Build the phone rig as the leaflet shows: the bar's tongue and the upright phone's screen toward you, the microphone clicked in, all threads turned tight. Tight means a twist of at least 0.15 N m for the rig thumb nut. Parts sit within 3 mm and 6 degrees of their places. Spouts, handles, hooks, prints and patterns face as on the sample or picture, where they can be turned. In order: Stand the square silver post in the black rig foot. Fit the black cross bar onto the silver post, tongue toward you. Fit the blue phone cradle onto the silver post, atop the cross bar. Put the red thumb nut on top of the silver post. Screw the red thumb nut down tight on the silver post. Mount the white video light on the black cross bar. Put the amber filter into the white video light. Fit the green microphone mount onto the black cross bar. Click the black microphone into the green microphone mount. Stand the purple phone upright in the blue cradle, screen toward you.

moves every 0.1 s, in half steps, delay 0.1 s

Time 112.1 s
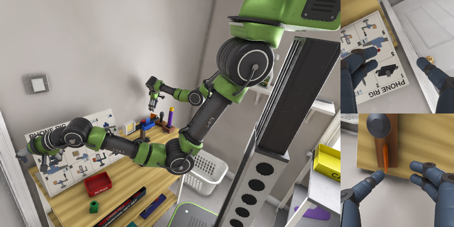C528 R489659565500600498464498407040t500471645i512528646m488528646e556596505 L398626372452583526417466455062t500540646i512461647m488461647e523606373

R509534514
R505520505
hold
hold
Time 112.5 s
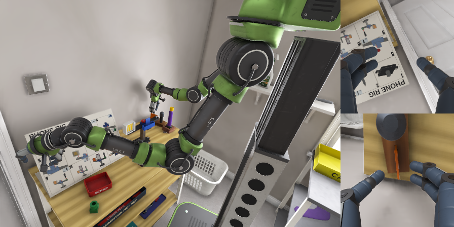C528 R490665569501600500459500409040t500471645i512528646m488528646e555595507 L398626372452583526417466455062t500540646i512461647m488461647e523606373

hold
hold
R504516499498500500500t500504500i500496500m500496500
R503532497
R503542497498498500500t500504500i500496500
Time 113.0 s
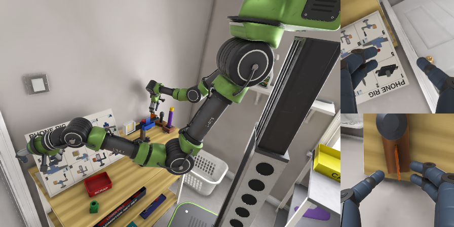C528 R490665569501600500459500409039t500471645i512527646m488527646e555595507 L398626372452583526417466455062t500540646i512461647m488461647e523606373

R502540498t500504500i500496500m500496500
R502528500t500504501i500496501m500496501
R502516500t500504501i500496501
Rt500505500i500496500m500496500
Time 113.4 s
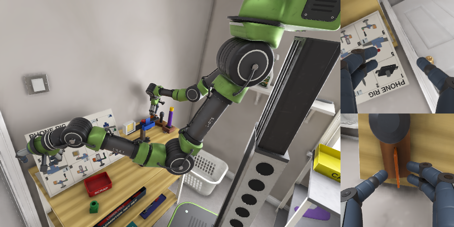C528 R490672568501600499460499408028t500477645i512522646m488522646e554593508 L398626372452583526417466455062t500540646i512461647m488461647e523606373

R502502500t500506500i500494500m500494500
Rt500506500i500494500
Rt500505500i500495500m500495500
Rt500506500i500494500m500494500
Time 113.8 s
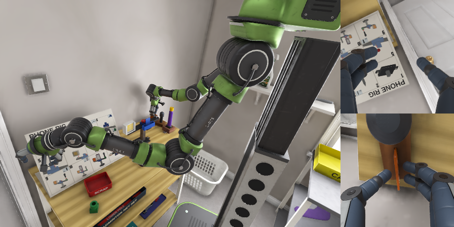C528 R490673568501600499460499408015t500484646i512516647m488516647e553593508 L398626372452583526417466455062t500540646i512461647m488461647e523606373

Rt500506500i500494500m500495500
Rt500506500i500494500m500494500
Rt500506500i500494500m500494500
Ri500494500m500494500
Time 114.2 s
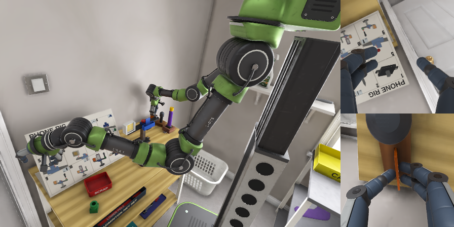C528 R490673568501600499460499408002t500491646i512509647m488510647e553593508 L398626372452583526417466455062t500540646i512461647m488461647e523606373

Rt500504498i500497498m500497498
Rt500509495i500493496m500494496
Rt500515492i500489494m500490495
R502490500t500515492i500488494m500488495
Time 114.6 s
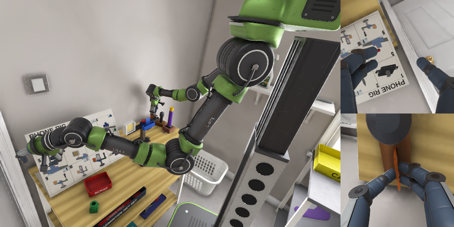C528 R490673568501600499460499408000t500492645i512508647m488509646e553593508 L398626372452583526417466455062t500540646i512461647m488461647e523606373

R502482500
R504470499
R504462499
R504456499
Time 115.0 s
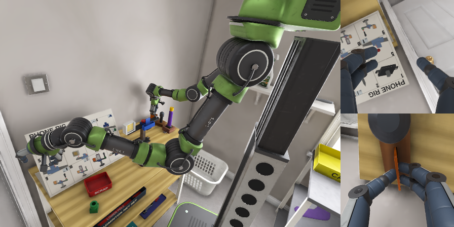C528 R490671568501600499460499408000t500493645i512508646m488509646e554594507 L398626372452583526417466455062t500540646i512461647m488461647e523606373

R502456500
R502466500
hold
hold
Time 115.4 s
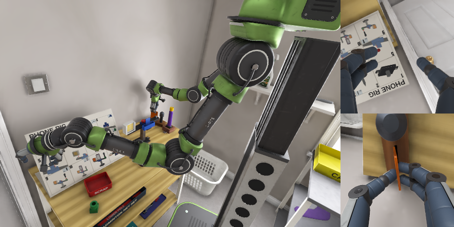C528 R490664568501600499460499408000t500493645i512508646m488509647e555595506 L398626372452583526417466455062t500540646i512461647m488461647e523606373

hold
hold
R491486479500492502500
R480472457501484504500
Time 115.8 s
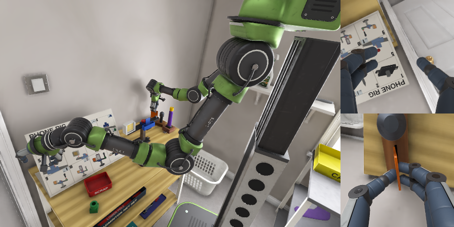C528 R490664568500600499461499408000t500493645i512508646m488509647e556595506 L398626372452583526417466455062t500540646i512461647m488461647e523606373

R467454426501472506500
R459440403501464506500
R457430385501458506500
R457426376501454504500
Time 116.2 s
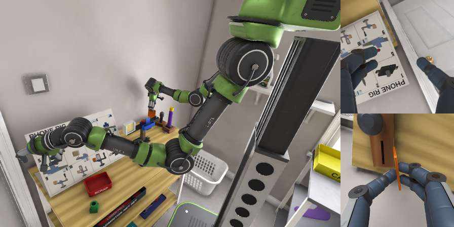C528 R485657558498600500474499404000t500493645i512508646m488509647e558598501 L398626372452583526417466455062t500540646i512461647m488461647e523606373

R459424374501452504500
R459424374500452502500
R461424374500452502500
R462424371500452500500
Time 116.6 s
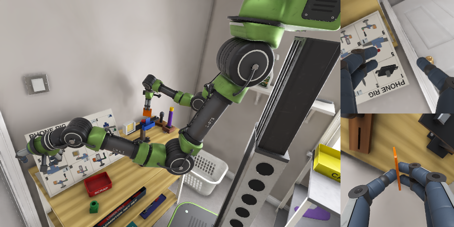C528 R478646539496600500499500400000t500493645i512508646m488509647e560601493 L398626372452583526417466455062t500540646i512461647m488461647e523606373

R462424371500450500500
R462424371498450500500
R464424371498450500500
R464426371498450500500
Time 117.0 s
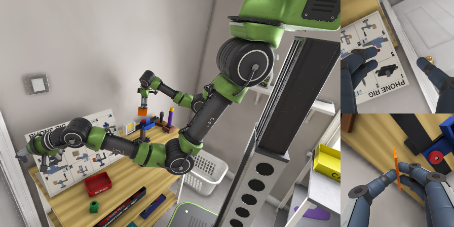C528 R471634519497600499525500403000t500493645i512508646m488509647e560602486 L398626372452583526417466455062t500540646i512461647m488461647e523606373

R466428368498448500500
R468432368498448498500
R467438366495446497500
R469446364495446495500
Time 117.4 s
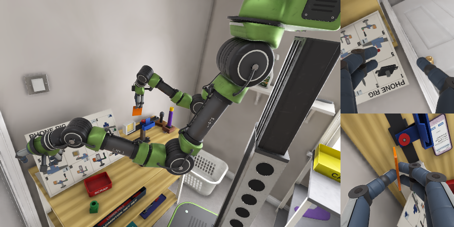C528 R464622496498600498553499415000t500493645i512508646m488509647e555600479 L398626372452583526417466455062t500540646i512461647m488461647e523606373

R472462369492448494500
R475482381492452494500
R482508414495466495500
R490526447495478497500
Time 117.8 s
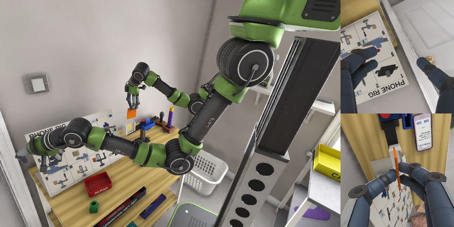C528 R460618477502600494573495432000t500493645i512508646m488509647e550597474 L398626371452583526417466455062t500540646i512461647m488461647e523606373

R499526476
R502518491
hold
hold
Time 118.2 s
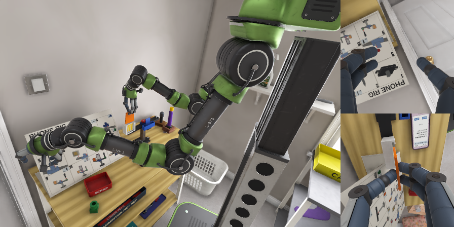C528 R459622474503600493576493435000t500493645i512508646m488509647e551597473 L398626372452583526417466455062t500540646i512461647m488461647e523606373

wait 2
R502500502t500513494
R505504503498500502500
R505508505
R505512505
